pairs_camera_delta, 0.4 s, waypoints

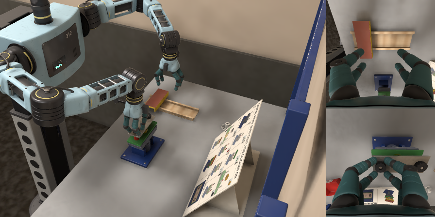R -102 75 1292, -1 78 63, 41 -57 71, 13, tips 19 -15 131, 19 15 131, -19 15 131, -19 -15 131. L 27 -114 1544, -1 78 63, 90 28 -34, 70, tips 19 43 131, 19 -43 131, -19 -43 131, -19 43 131. Base. Camera 1035, 1 -78 -63

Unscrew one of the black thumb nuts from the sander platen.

R: position x=+0 y=-1 z=+0 rotation rx=+0.4 ry=+4.4 rz=+3.8 grip=+1 index index_x=+0 index_y=+0 index_z=+0 middle middle_x=+0 middle_y=-1 middle_z=+0 ring ring_x=+0 ring_y=-1 ring_z=+0 | L: position x=+0 y=+0 z=+0 grip=+1 thumb thumb_x=+0 thumb_y=+1 thumb_z=+0 index index_x=+0 index_y=-1 index_z=+0 middle middle_x=+0 middle_y=-1 middle_z=+0 ring ring_x=+0 ring_y=+0 ring_z=+0 | base forward=+0 left=+0 turn_left=+0.0
